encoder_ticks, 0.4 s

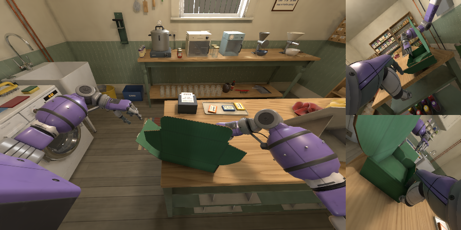R joints 65 29 -46 84 85 -73 -66, 507 -51 923, 14 13 -98, -13 99 11, 0, tips 15 41 123, 16 60 124, 6 46 61, -10 43 56. L joints 36 58 -6 78 119 -82 -80, 446 345 983, 15 -41 -90, -29 85 -44, 36, tips 15 -12 124, 15 -82 125, 6 -43 74, -10 -41 66. Torso joints 482. Base. Head 20 42. Camera 136 29 1379, 69 26 -67, 35 -94 0
2791,2379,1524,2999,3014,1220,1293,0,15,41,123,16,60,124,6,46,61,-10,43,56,2456,2713,1985,2935,3404,1113,1137,36,15,-12,124,15,-82,125,6,-43,74,-10,-41,66,482,0,0,2048,2280,2529

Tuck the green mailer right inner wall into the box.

2783,2375,1517,2980,3009,1223,1279,0,17,57,117,18,50,121,6,45,63,-10,43,56,2414,2667,1985,2960,3394,1157,1118,36,15,-12,124,15,-83,125,6,-44,74,-10,-40,65,481,0,0,2048,2281,2529
